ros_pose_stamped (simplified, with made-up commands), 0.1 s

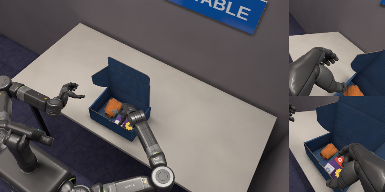R 498 -72 1010, -17 37 -91, 87 49 3, 48, tips 15 4 125, 15 90 126, 6 44 74, -10 40 66, -22 39 60. L 485 192 1055, 75 -32 -58, -40 -92 0, 66, tips 15 -6 125, 21 -87 126, 4 -87 126, -13 -88 122, -27 -90 109. Base. Camera -141 -565 2297, 52 29 -81, 54 -84 4
right_pose: {position: {x: 0.4979, y: -0.0721, z: 1.0102}, orientation: {x: -0.493, y: -0.845, z: -0.117, w: 0.172}}
right_gripper: {position: 0.0480}
right_thumb: {thumb_x: 0.0151, thumb_y: 0.0036, thumb_z: 0.1248}
right_index: {index_x: 0.0151, index_y: 0.0896, index_z: 0.1256}
right_middle: {middle_x: 0.0061, middle_y: 0.0436, middle_z: 0.0742}
right_ring: {ring_x: -0.0098, ring_y: 0.0402, ring_z: 0.0660}
right_little: {little_x: -0.0216, little_y: 0.0389, little_z: 0.0597}
left_pose: {position: {x: 0.4850, y: 0.1923, z: 1.0545}, orientation: {x: 0.869, y: -0.179, z: 0.451, w: 0.094}}
left_gripper: {position: 0.0661}
left_thumb: {thumb_x: 0.0146, thumb_y: -0.0064, thumb_z: 0.1246}
left_index: {index_x: 0.0210, index_y: -0.0875, index_z: 0.1256}
left_middle: {middle_x: 0.0041, middle_y: -0.0874, middle_z: 0.1256}
left_ring: {ring_x: -0.0126, ring_y: -0.0878, ring_z: 0.1217}
left_little: {little_x: -0.0274, little_y: -0.0902, little_z: 0.1088}
base: {forward: 0.0000, left: 0.0000, turn_left: 0.000}

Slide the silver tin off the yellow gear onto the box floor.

right_pose: {position: {x: 0.5015, y: -0.0662, z: 1.0028}, orientation: {x: -0.440, y: -0.878, z: -0.105, w: 0.156}}
right_gripper: {position: 0.0482}
right_thumb: {thumb_x: 0.0151, thumb_y: 0.0032, thumb_z: 0.1248}
right_index: {index_x: 0.0152, index_y: 0.0899, index_z: 0.1255}
right_middle: {middle_x: 0.0061, middle_y: 0.0437, middle_z: 0.0739}
right_ring: {ring_x: -0.0103, ring_y: 0.0403, ring_z: 0.0666}
right_little: {little_x: -0.0212, little_y: 0.0392, little_z: 0.0602}
left_pose: {position: {x: 0.4854, y: 0.1924, z: 1.0543}, orientation: {x: 0.869, y: -0.179, z: 0.451, w: 0.094}}
left_gripper: {position: 0.0665}
left_thumb: {thumb_x: 0.0147, thumb_y: -0.0062, thumb_z: 0.1246}
left_middle: {middle_x: 0.0042, middle_y: -0.0879, middle_z: 0.1256}
left_ring: {ring_x: -0.0125, ring_y: -0.0880, ring_z: 0.1217}
left_little: {little_x: -0.0273, little_y: -0.0901, little_z: 0.1089}
base: {forward: -0.0001, left: 0.0000, turn_left: 0.000}
